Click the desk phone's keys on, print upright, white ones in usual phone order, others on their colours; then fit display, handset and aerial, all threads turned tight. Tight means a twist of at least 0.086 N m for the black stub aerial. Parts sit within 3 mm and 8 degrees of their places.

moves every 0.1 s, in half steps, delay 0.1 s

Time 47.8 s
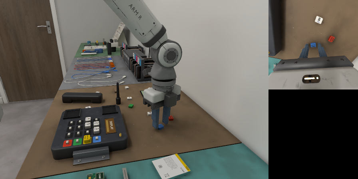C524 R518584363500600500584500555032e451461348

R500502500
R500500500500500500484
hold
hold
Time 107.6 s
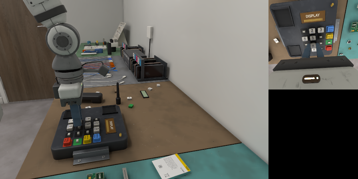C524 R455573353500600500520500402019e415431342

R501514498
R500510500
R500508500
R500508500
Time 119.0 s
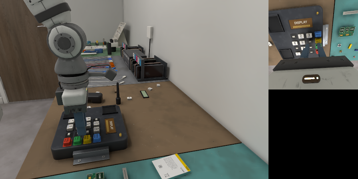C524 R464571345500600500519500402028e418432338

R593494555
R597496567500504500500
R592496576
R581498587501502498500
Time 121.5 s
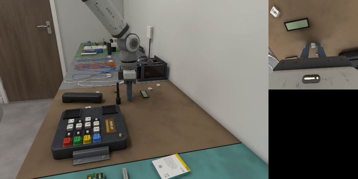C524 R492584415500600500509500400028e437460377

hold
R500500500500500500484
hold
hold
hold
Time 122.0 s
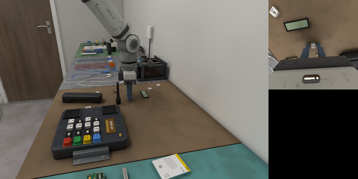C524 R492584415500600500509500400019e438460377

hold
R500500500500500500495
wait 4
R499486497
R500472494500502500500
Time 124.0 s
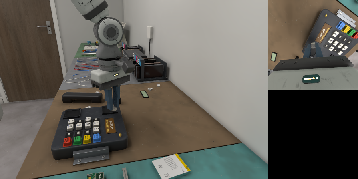C524 R473569365501600500421501438015e420434347

R413506475499556502500
R431508484499552502500
R455510490500538500500
R474510495500524500500
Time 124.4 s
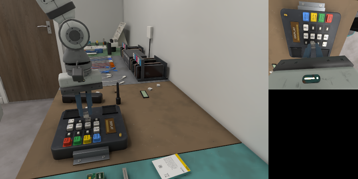C524 R457571360500600500405500470015e414431345

R488506498
hold
hold
hold
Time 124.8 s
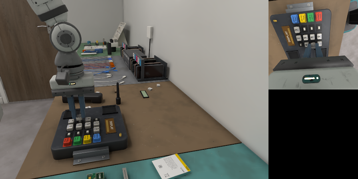C524 R454572359500600500402500480015e413431345

R500506500
R501512498
R501512498
R502510501502502501500
R500506500
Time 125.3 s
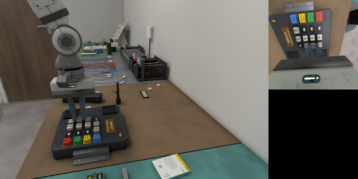C524 R454574359500600500402500480015e416432346

R500506500500500500500
hold
hold
R500504500500500500510
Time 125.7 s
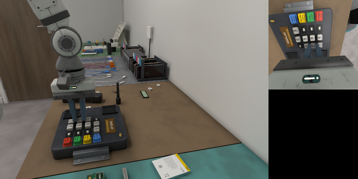C524 R454575359500600500402500480015e416432346

R500504500500500500504
hold
R498504499
hold
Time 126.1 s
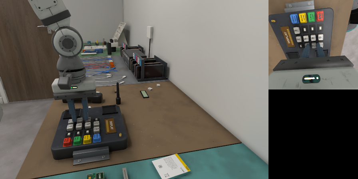C524 R454575359500600500402500481020e416432346

hold
hold
R500496500
R503490499
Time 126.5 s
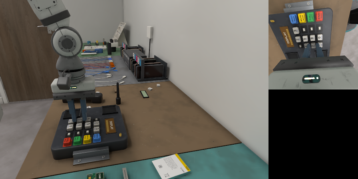C524 R454575359500600500402500481019e416432346

R514490503
R524498504
R518508504
R508514501
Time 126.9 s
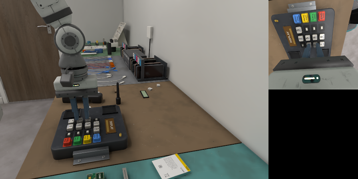C524 R457574360500600500402500480019e417433346

R500522500
R500528500
R500530500
hold
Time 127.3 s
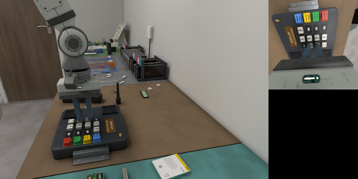C524 R458575360500600500402500480019e419433347

R498516499
R498504499
R498502499
hold
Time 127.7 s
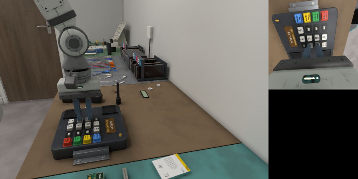C524 R458575360500600500402500480019e418433346

hold
R499490504
R498480512500498500513
R492478533500494500500
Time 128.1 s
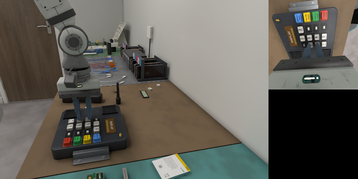C524 R458573361500600500402500480019e416432346

R488484557500490500500
R485492584500486500500
R482498602501482498500
R481506606500480500500
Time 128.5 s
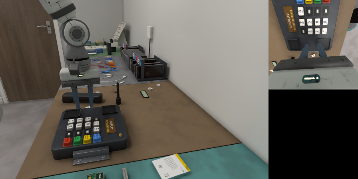C524 R454571378500600500405500470032e413432354

R482514598502482501500
R486528574502482501500
R490536550502482501500
R495534526502486501500
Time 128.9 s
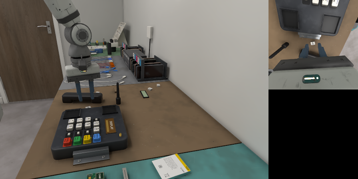C524 R451575393500600500409500459032e414435363

R497524509500492500500
R499512502
hold
hold
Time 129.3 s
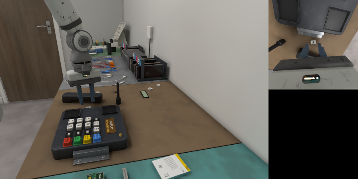C524 R451579395500600500411500454032e417439367

hold
R498510499500504500500
R501522498500508500500
R501526498
R500520500
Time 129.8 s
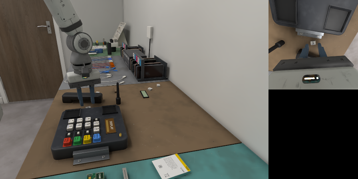C524 R451582395500600500410500457032e419441369

R498510499
R500504500
hold
R500500500502500501484
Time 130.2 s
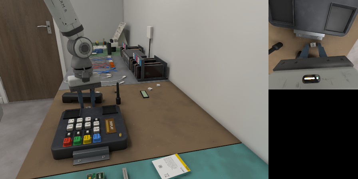C524 R451584395500600500410500457032e420442370

hold
R500498500500500500500
hold
hold
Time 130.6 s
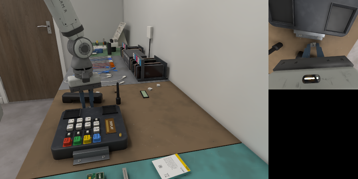C524 R451584395500600500410500457020e420442370

hold
R500488500500500500494
R500472500500496500500
R499450497500480500500
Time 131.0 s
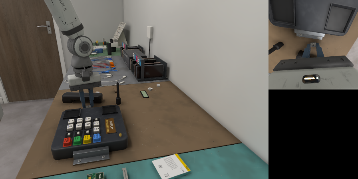C524 R451581395500600500410500456020e418440368

R500430494500460500500
R508414477500444500500
R518412456500434500500
R533444421498430499500
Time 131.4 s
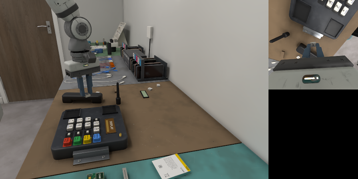C524 R453564390500600501433501426019e408431357

R543482394498428499500
R547508387498428499500
R544520397498430499500
R532534422498430499500
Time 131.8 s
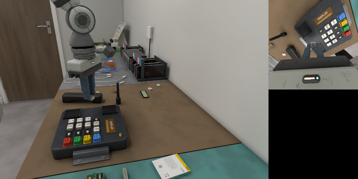C524 R462563368500600501480501402019e411430347

R520544450498432499500
R509540476499448497500
R503530492499470497500
R501516498498486499500
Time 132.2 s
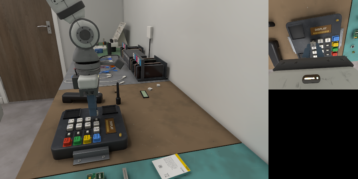C524 R465571361500600501516501401019e417433346

hold
hold
hold
R499506502
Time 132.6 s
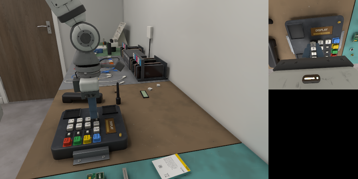C524 R465572361500600500520500402019e419434346

R499510502
R500512500
R500510500
R500506500
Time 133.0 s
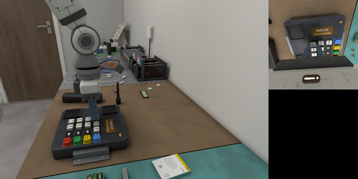C524 R465574362500600500520500402019e421435347

R500504500
R498504499
hold
hold
R498502499502500501510
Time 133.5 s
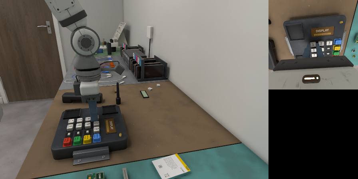C524 R465575362501600500520500402019e421435347

R498502499502500501504
R498498499
R498492499499500502500
R499488508
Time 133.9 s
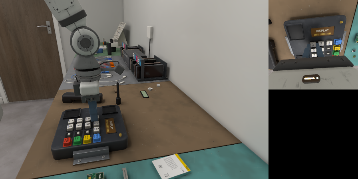C524 R465574362500600500520500402019e421435347

R503492527
R504502529
R503512516
R501518503
